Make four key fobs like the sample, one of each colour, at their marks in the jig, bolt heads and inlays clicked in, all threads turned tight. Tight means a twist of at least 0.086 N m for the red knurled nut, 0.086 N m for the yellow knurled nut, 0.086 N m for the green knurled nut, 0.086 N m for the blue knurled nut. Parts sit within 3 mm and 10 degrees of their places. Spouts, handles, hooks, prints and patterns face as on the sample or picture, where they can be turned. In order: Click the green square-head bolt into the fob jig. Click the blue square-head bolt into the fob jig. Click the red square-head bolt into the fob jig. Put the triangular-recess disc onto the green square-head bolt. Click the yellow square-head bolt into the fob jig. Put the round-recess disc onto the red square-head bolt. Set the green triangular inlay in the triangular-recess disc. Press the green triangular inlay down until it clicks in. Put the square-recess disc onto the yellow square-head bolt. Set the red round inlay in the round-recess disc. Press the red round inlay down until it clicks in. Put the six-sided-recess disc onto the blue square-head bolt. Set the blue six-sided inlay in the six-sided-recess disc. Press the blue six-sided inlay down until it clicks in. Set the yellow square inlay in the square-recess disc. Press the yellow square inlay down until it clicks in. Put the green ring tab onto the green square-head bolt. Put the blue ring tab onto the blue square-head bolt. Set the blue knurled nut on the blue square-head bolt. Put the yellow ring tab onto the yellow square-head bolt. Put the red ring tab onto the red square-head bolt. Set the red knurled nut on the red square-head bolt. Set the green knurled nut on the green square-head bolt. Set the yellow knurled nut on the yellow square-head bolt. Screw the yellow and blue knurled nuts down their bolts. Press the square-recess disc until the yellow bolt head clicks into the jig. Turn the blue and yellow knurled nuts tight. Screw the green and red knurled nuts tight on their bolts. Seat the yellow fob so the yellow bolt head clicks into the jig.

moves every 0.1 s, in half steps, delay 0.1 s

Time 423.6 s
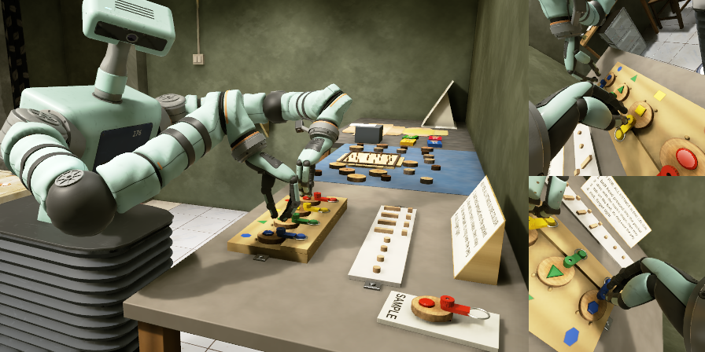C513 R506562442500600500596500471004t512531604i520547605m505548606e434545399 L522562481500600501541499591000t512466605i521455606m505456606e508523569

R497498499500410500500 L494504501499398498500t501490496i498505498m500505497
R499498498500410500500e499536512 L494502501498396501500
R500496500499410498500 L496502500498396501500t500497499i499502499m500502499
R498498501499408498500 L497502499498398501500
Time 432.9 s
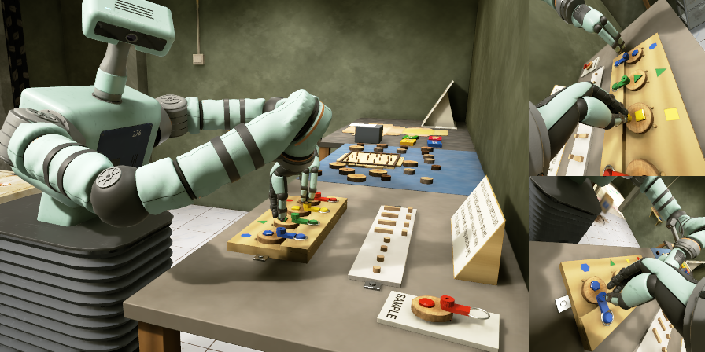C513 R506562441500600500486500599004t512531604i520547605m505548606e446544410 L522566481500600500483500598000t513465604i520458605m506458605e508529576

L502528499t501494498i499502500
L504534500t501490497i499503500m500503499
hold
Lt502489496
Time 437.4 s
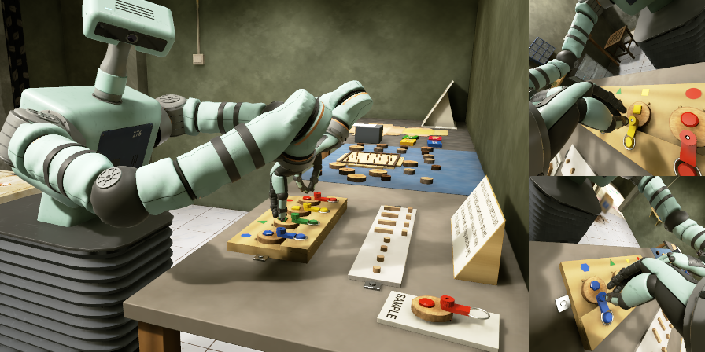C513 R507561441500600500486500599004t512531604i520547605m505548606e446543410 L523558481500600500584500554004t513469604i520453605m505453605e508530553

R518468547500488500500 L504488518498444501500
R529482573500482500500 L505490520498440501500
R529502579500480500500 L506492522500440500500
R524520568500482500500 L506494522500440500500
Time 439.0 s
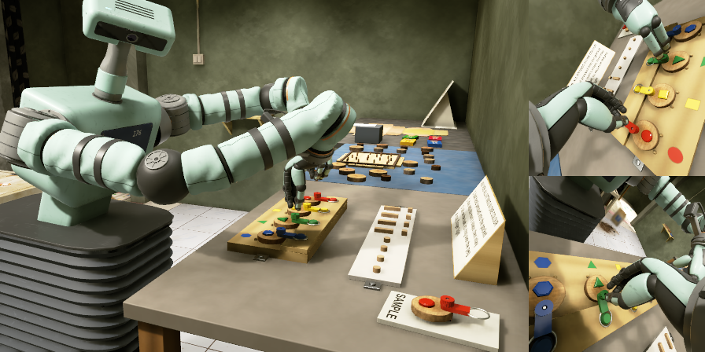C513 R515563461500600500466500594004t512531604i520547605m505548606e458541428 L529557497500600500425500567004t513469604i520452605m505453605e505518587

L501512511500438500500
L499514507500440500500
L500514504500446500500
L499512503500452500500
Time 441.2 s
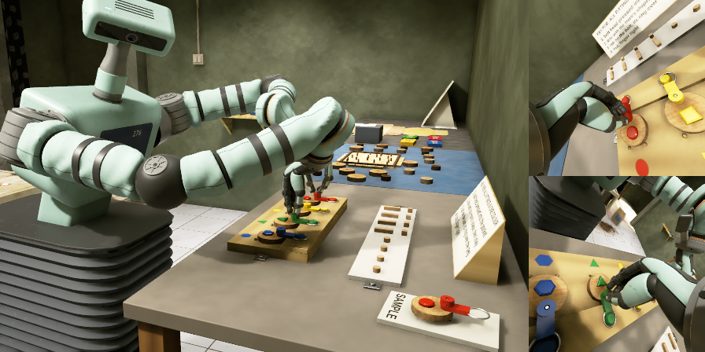C513 R514566461500600500470500596004t512531604i520547605m505547605e456545426 L530565500500600500400500507003t513469604i520453605m505453605e506515578

R496506497500588500500m501501501 L498506501501588502500
R498506496500604500500m501502501e453560454 L498506501501604502500
R497506495500610500500 L501506502500610500500i500499501
R497504495500610500500m500502502 L501506502500610500500m500499501
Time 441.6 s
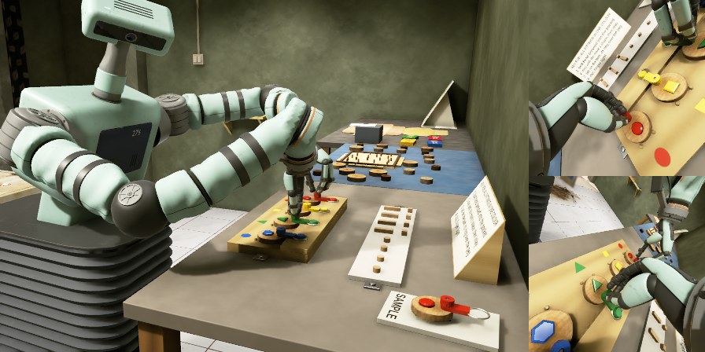C513 R514566461500600499538500593004t512531604i520547605m506547604e446556416 L529565500500600500427500568003t513469604i520454605m505452605e505523591

R496504497500610500500m500501502e469520473 L501504502500610500500
R497506499502610499500 L503504501500610500500i501497501
R497506499503610501500 L502504499501612502500
R497506499501610502500e516474506 L502504499501612502500i501496501
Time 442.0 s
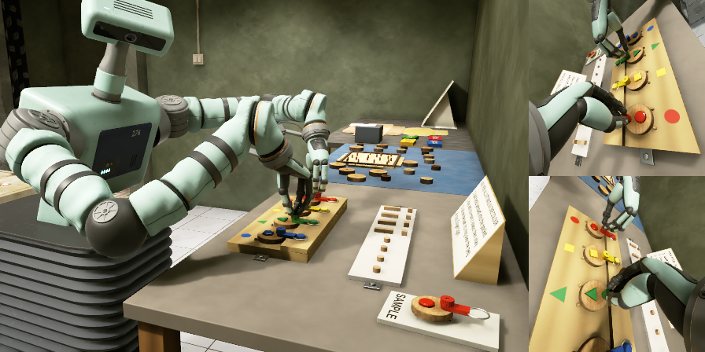C513 R514566461501600499590500544004t512531604i520547605m505547604e442557411 L530565500501600500491500600002t513469604i519454605m505453605e505529591

R497506499500612500500 L501504497500612500500
R496504502500610500500m500503503 L499504498500608500500m501498501
R498504501500596500500 L498504496500596500500i501495502
R497502499500578500500 L498502496500580500500m501497502
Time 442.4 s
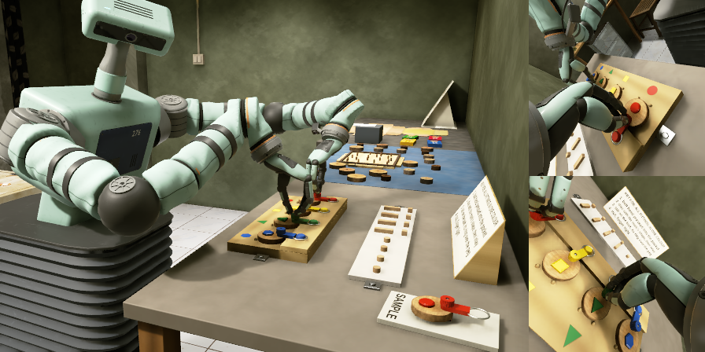C513 R514566461500600500593500463003t513531604i520548606m505546604e448548414 L530566500500600500567500574002t513469604i519455604m505453604e508533575

R497496499500546500500m501505503 L496494497500546500500i502494502e501506442
R497488499500512500500i499500499e505474502 L496488497502510499500i502493502m500497502e499518476
R496488500500472500500m501506503e488510484 L497488499501470497500i500499500e499520516
R496492500500436500500m500503501e472552474 L496492502501438497500i499503499m499500500
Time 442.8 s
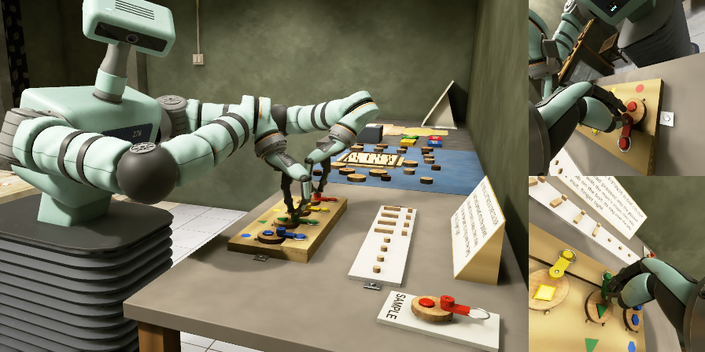C513 R514565461500600500574500433004t513531604i520547605m506548606e453537418 L530565500499600500589500546006t513469604i521449606m506451606e509534564

R494496501500410500500i500500501m499499499 L495494503500412500500m500501499
R496498500500398500500m499497498 L496498502498396501500
R499498498500392500500 L498498501498392501500m500501499
R498498496500390500500e476548492 L498498501500392500500
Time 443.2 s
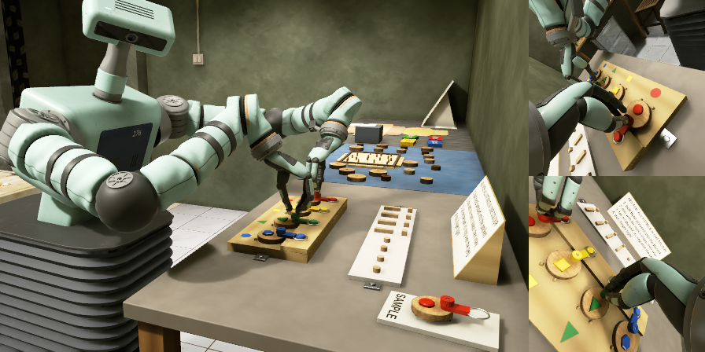C513 R514564461500600500599500488005t513531604i520548606m505549606e445549411 L530564500500600501546499589004t513469604i520452605m506452606e507537580

R498498496500390500500 L498498501499390498500
R497498499500390500500 L497498499497390499500
R498498501499390498500 L496498500498392501500
R500498500501390497500 L497498499500390500500
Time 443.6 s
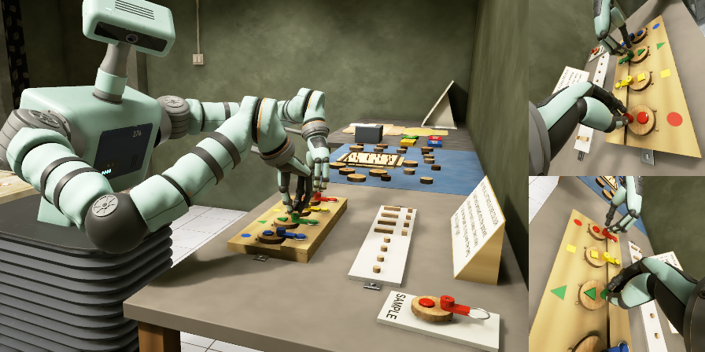C513 R514564460499600500576501565004t513531604i520547606m505548605e443555411 L530564500500600501465499594004t513469604i520452605m505452605e505531592

R499498498500390500500e547472551 L497496499499390498500
R497498499500392500500 L499496498499392498500
R498498501500404500500 L499496498500404500500
R498498501499422498500 L497498499500422500500
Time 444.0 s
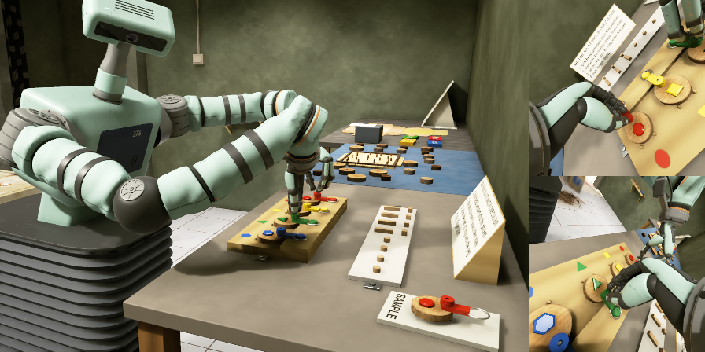C513 R514565460500600500493500600004t513531604i520547606m505548605e454546423 L530564500500600500405500530004t513469604i520452605m505452605e507521581

R496504502499456498500 L498504501501454497500
R496510502500492500500 L498510501502488499500
R496508502498530501500 L498508501501528502500
R497506499498564501500 L498504501501564502500
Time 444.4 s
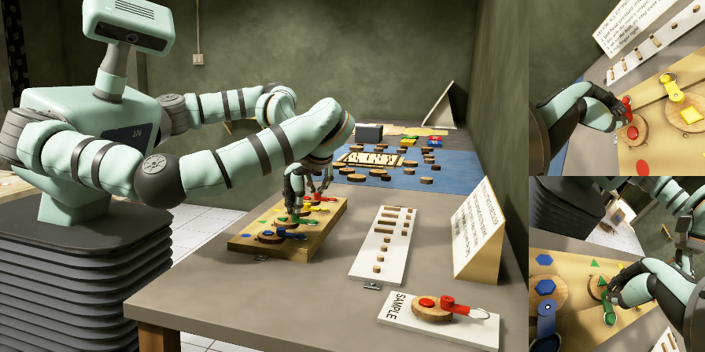C513 R514566460500600501467499594004t513531604i520547606m505547605e457543426 L530566500501600500400501503004t513469604i520452605m505452605e507518576

R498506496500590500500e458560454 L498504501501590502500
R498504496500606500500m501502502 L498504501500604500500
R498504496500612500500 L498504501500610500500m500498502
R496506497500612500500m501502502e459534462 L500502500500612500500m500497502
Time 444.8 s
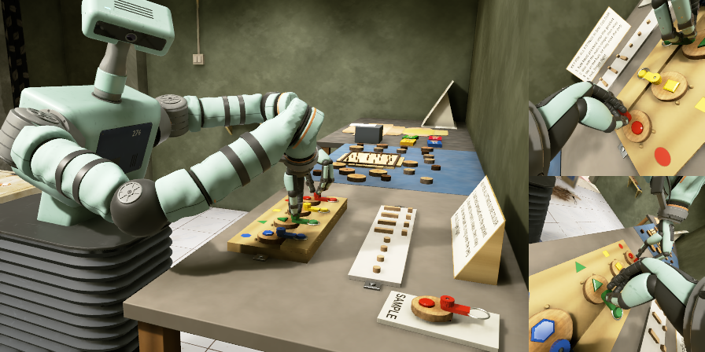C513 R514566461500600499527501596003t512531604i520547606m505547604e448553417 L529566500500600500420500560003t513469604i520452605m505454604e506527588

R496506497502612499500 L502502499498612501500i500501500m500496503
R496506497502612499500m500502502 L502502499498610501500m501495503
R495506498502612499500e499486494 L502502499498610501500m501494504
R496506500502612499500i501500499 L501502497498612501500m501493504
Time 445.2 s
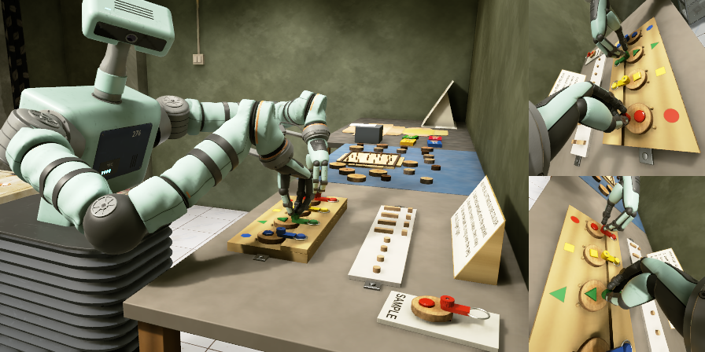C513 R514566461500600499594501535004t512531604i520548606m506547604e442554410 L530566500500600501501499600002t513469604i520452605m505456603e506535588

R498506501502612499500 L500502496500612500500m501492504
R497506499502608499500 L498502496500610500500m501491504
R497504499502596499500m500504503 L498502496501598502500m501490504
R497502499502580499500 L498500496500580500500
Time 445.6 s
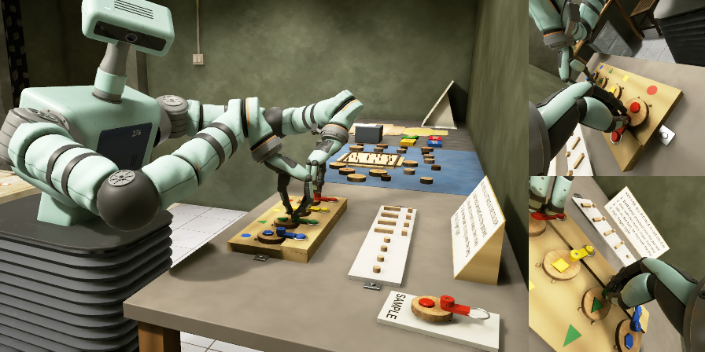C513 R514566461500600499593500464003t512531604i521548605m505546604e448545413 L530566500501600500567499574002t513469604i520453605m505456604e508536574

R497494499501548497500m500506504 L498494496500546500500m501489505
R497488499501512497500i499500500 L498486496500512500500
R496488500502472499500m501506503e488538490 L496488497500472500500e500512518
R496494500502438499500 L496492500500436500500m499500500
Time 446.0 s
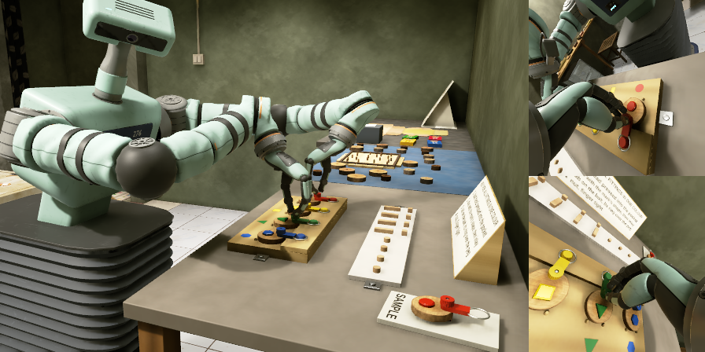C513 R514565461500600499574500433005t513531604i520548605m505549607e453536417 L530565500500600500589500545006t513469604i520453605m506448608e509533564

R496496502500412500500m500498498 L495496503500412500500m499506497
R496496500500396500500m500497498 L496496502499398498500
R496498500500390500500 L498498501497392499500m500505498
R498498496499390498500m500498499 L498498501497390499500m500502499
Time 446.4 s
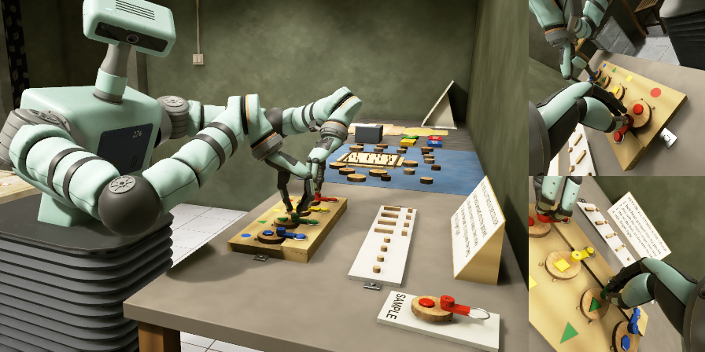C513 R514565461499600500599501488005t513531604i520548605m506549606e446550412 L530564500501600501546498589005t513469604i520453605m505450606e508537580

R498498496501390497500e490532507 L498498501498390501500
R499498498502390499500 L496498500498392501500
R500498500500390500500 L496498500497392499500
R499500498499390498500 L497498499499390498500
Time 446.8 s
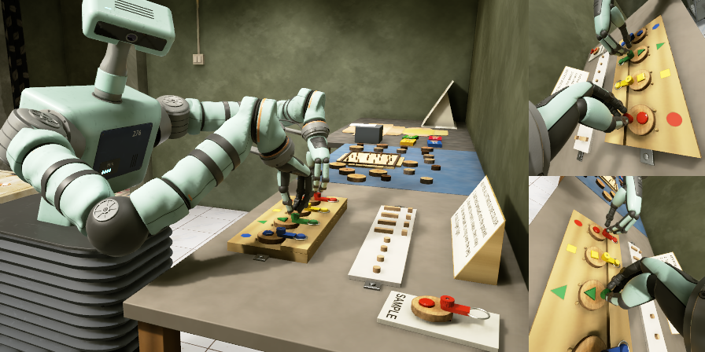C513 R514564460500600500575500566004t513531604i520548605m506548605e443556412 L530564500500600501466499594004t513469604i520453605m505452605e505531592

R498498501499390498500e548470548 L499496498498388501500
R498496501500392500500 L499496498498392501500
R498496501500404500500 L500496500499404498500
R498496501499424498500 L498494501501420497500
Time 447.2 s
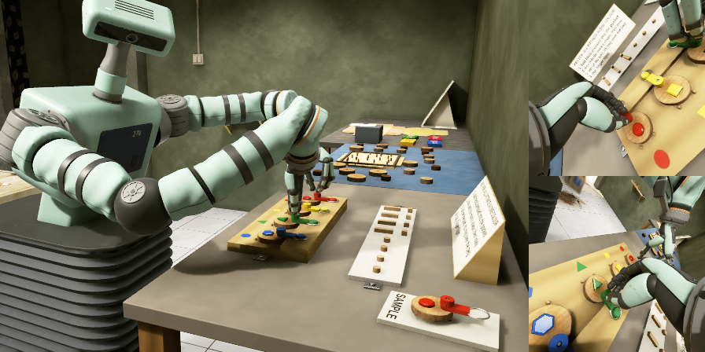C513 R514565460500600500493500600004t513531604i520548605m506548605e454546424 L530565500499600499405500530004t513469604i520453605m505452605e507520581

R496496502499456498500 L497494499502454499500
L497496499502484499500
hold
hold
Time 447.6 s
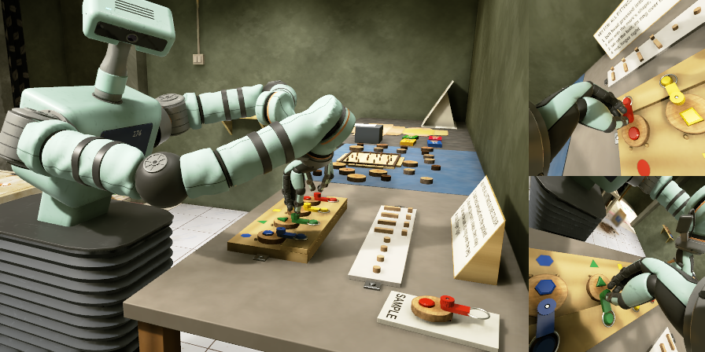C513 R514565460500600500465500594004t513531604i520548605m506548605e457542427 L530564500501600500400501502004t513469604i520453605m505452605e507517576

R497506499 L498506501
R497514499500506500500 L498512501501506502500
R496510500500532500500 L497508499501532502500
R497504499498564501500 L496504500501564502500
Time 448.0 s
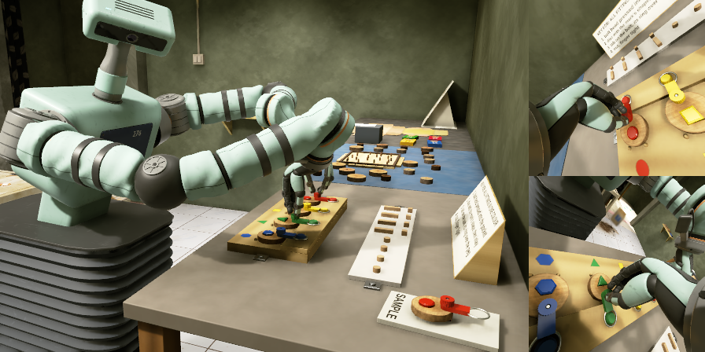C513 R514566461500600500470500596004t513531604i520548605m506546604e455545425 L530566500500600500400500507004t513469604i520453605m505453605e507520578

R498504496498588501500t501503499m500500501e460560459 L498504501501588502500
R496504497500604500500t501508497i500497499m500498499 L498504501498604501500
R496504497502610499500t502513495i499495498m499496498 L498504501498610501500m500498502
R496504497502612499500t501511496 L500502500500612500500
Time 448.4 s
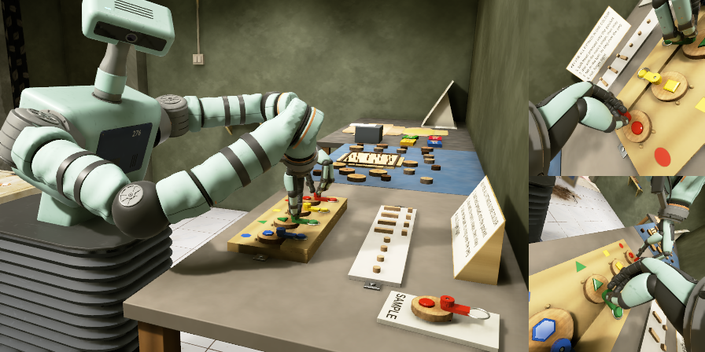C513 R514566461500600499538501593000t513533603i520547604m505545603e446556415 L529566500500600500427499568003t513469604i520452606m505455603e505528591

R497502499502612499500e470518475 L500502500500612500500m501496503
R499502498502610499500 L502502499498610501500m501495503
R499502498502610499500 L502502499498610501500m501494503
R499502498500610500500m500499500e519474506 L501502497498610501500i499500499m501493504
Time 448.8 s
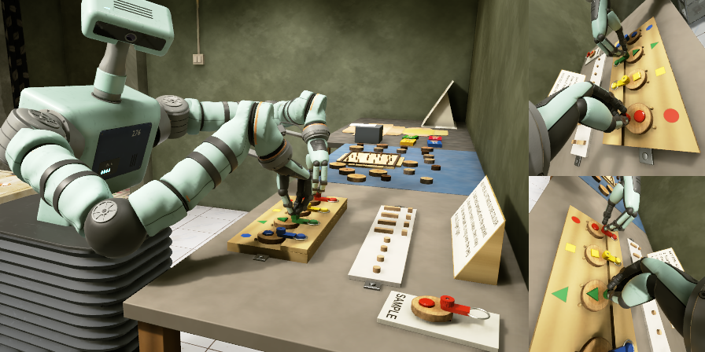C513 R514566461500600499590500544000t512535603i520547604m505543602e442557411 L530566500500600501491499600002t513469604i520452606m505456604e505533591

R501502497500612500500 L501502497499612503500m501492504
R501502497500610500500 L498502496500610500500m501491504
R500502496499598498500 L497502495500598500500m501491504
R497500495499578498500 L498500496500580500500i501500501m501490504
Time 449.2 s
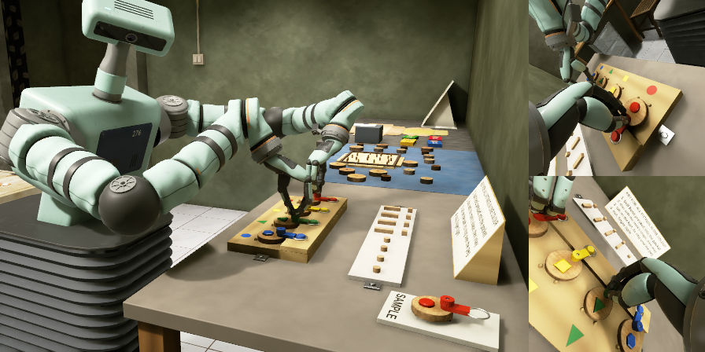C513 R514566461499600500593501464000t512536603i520547604m505543603e448548414 L530566500500600500567500574002t513469604i519453605m505455604e508536574

R497492495499546498500 L498494496502546499500
R497486495500512500500e505472502 L496486495502512499500m501490504
R496486495500472500500e488508484 L495488498502472499500
R495490498500438500500t502507498 L496492500500436500500m500499501e498524552
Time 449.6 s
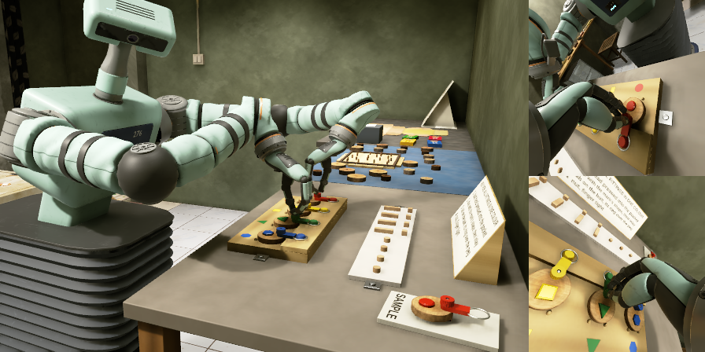C513 R514566461500600500574500433000t512536603i520548605m505543603e453537418 L530565500500600500589500545006t513469604i520452606m506448607e509533564

R496494500500412500500t500493502i501502501m501504502 L496496502500412500500m499505498
R497498499500396500500 L496498502500398500500m499507497
R497498499499390498500t500494502 L498496501499390498500
R497498499499390498500i500501501 L498496501497390499500
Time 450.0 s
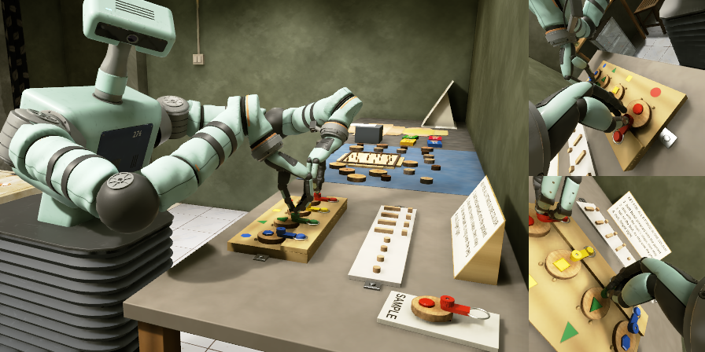C513 R514565461499600500599501488000t513534603i520547605m505546604e445549411 L530565500500600501547499588005t513469604i520452606m506450606e508537580

R498498496500390500500 L496498502497392499500
R499498498500390500500e507518519 L496498500498390501500
R499498498500390500500 L497498499498390501500
R499500498500390500500 L497498499500392500500
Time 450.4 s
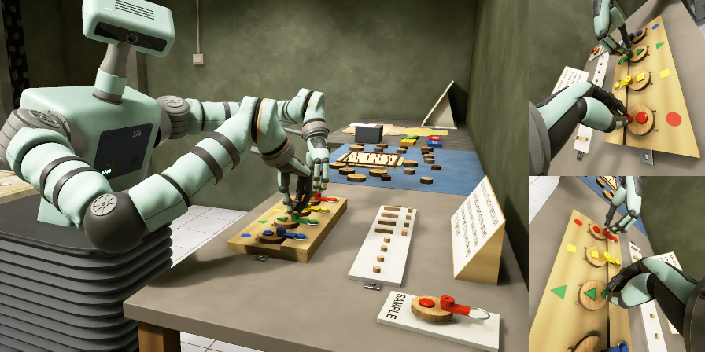C513 R514565460500600500575500566004t513531604i520548606m506547605e443555411 L530564500500600501465499594004t513469604i520453606m505452605e505531592

R498498501500390500500 L497496499500390500500
R498496501499394498500 L499496498499392498500
R498496501501404497500 L499496498501404497500
R498498501500422500500 L497496499501420497500
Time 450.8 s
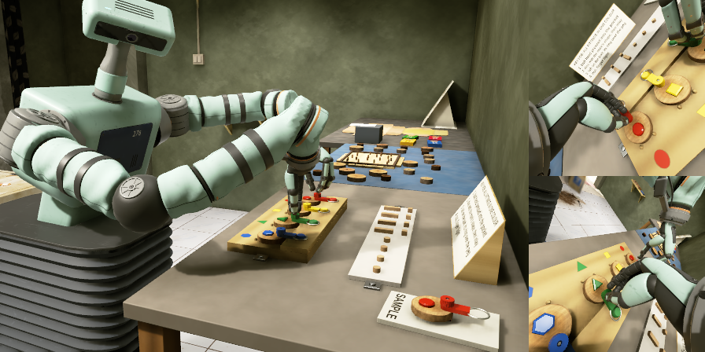C513 R514565460500600500493500600004t513531604i520548606m506547605e454545423 L530565500500600500405500530004t513469604i520453606m505452605e507520581

R498504501500456500500 L498502501502452499500
R496510502499492498500 L498510501500490500500
R496508500497530499500 L498508501500530500500
R495506498498564501500e473552467 L496504500501564502500
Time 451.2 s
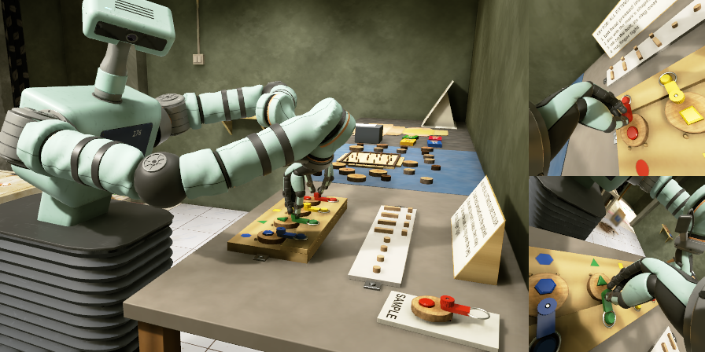C513 R514566461501600501467499594003t513531604i520548606m505547604e457542426 L530566500501600500400501503004t513469604i520453606m505453605e507518576

R496506497501590502500m500502502 L497504499501588502500
R498506496500606500500 L500504500501604502500m500499501
R498504496500612500500m500503502 L501502502500610500500m500497502
R499504498502612499500m500503502e458532463 L501502502500612500500
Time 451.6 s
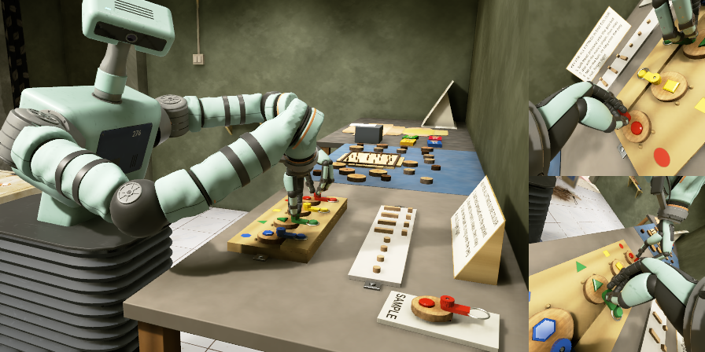C513 R514566461500600499527501596003t513531604i520548606m505546604e448553417 L529566500500600501420499560003t513469604i520452606m505455603e506526588

R497504499502612499500m500503503 L502502499498612501500i499500499m501495503
R497504499502612499500e484500481 L502502499498610501500
R497504499502612499500m500503503 L502502499498612501500m501494504
R497506499502612499500m500504503 L501502497498612501500m501493504
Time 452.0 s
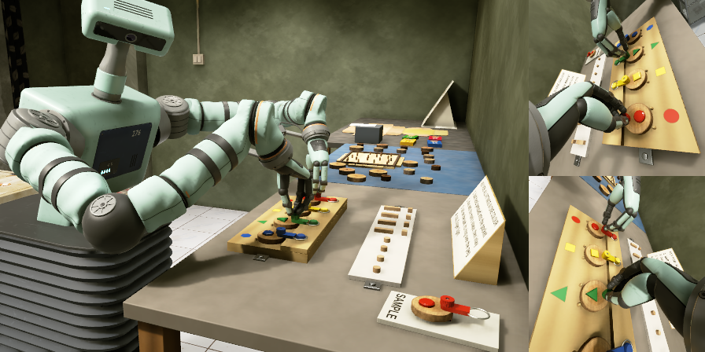C513 R514566461500600499590501544003t513531604i520548606m505546605e442555410 L530566500500600501491499600003t513469604i520452605m505455603e505533591

R499506498502612499500e530464521 L500502496498612501500
R499506498502610499500 L500502496500610500500m501491504
R497504499502598499500m501506503 L498502496500598500500i501500501m501491505
R496502497501580497500 L498500496500580500500m501490505
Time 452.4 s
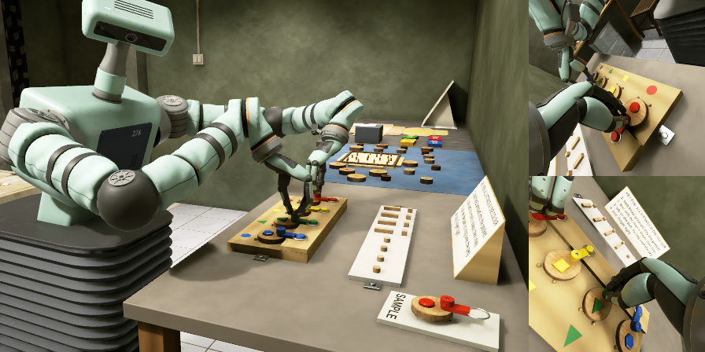C513 R514566461499600499593500464002t513531604i520548606m505545604e448545414 L530566500500600500567500574003t513469604i519452605m505456604e508536574

R496496497501546497500 L498494496500546500500m500490505
R496488497502512499500m501507504 L498488496500512500500m500489505
R497488499502472499500m500507503 L496488497500472500500e499512516
R496494502502438499500m500503501 L496492500500436500500m500497501
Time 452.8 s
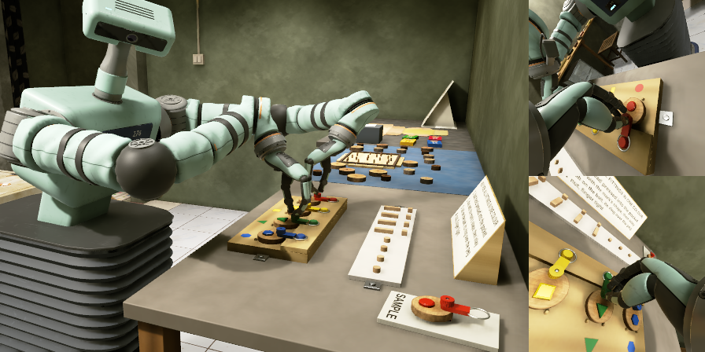C513 R514565461500600500574500433004t513531604i520548606m506549607e453536417 L530565500500600500589500545006t513469604i520452606m505449607e509533564

R495496503502412499500m499497498 L495496503500412500500m500505497
R496496500499396498500m500496498e461578474 L496498502500398500500m500507496
R496498497499392498500m500496498 L498498501498392501500
R498500496500390500500 L498498501497390499500
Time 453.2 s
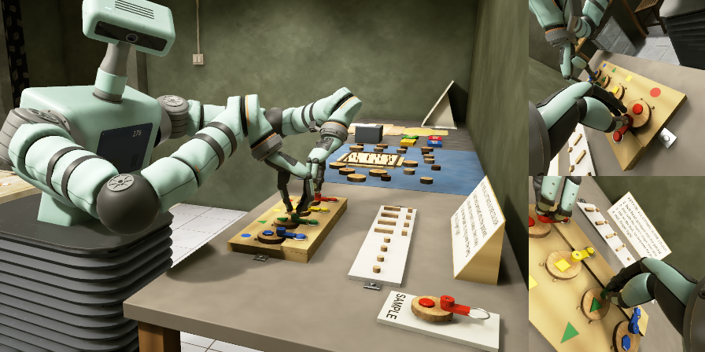C513 R514565461500600500600500499005t513531604i520548606m506549606e444553411 L530565500500600501537499593005t513469604i520452606m505451606e507537584

R499496498499390498500 L497496499499390498500
R497498499499390498500e507516519 L496496500498392501500
R499498498500390500500 L496496500498392501500
R500498500500390500500 L498498501500390500500
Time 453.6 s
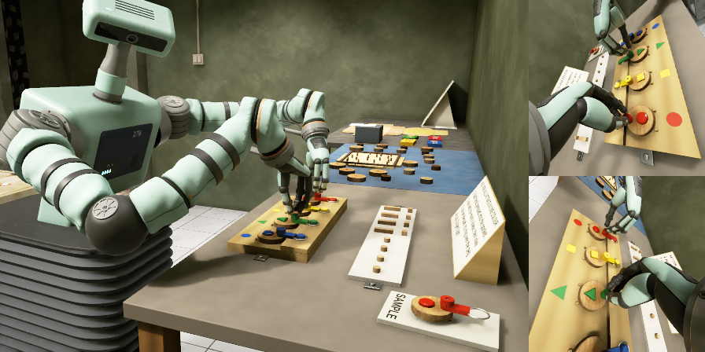C513 R514565460500600500576500565004t513531604i520548606m506548605e443556412 L530564500500600501466499594004t513469604i520452606m505452605e505531592

R498498501499390498500 L499498498499390498500
R498498501499392498500 L499496498499392498500
R497496499500404500500 L497496499499402498500
R498496501500422500500 L497496499499420498500
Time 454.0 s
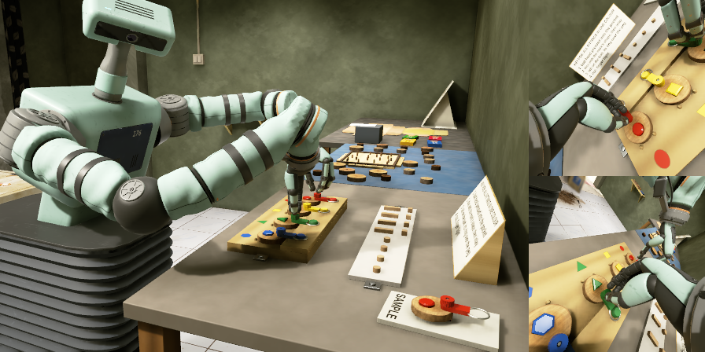C513 R514565460500600500493500600004t513531604i520548606m506548605e454546423 L530565500500600500405500530004t513469604i520452606m505452605e507520581

R498496501499456498500 L500496500502454499500
R496496500499486498500 L498496501
hold
L497496499500500500500
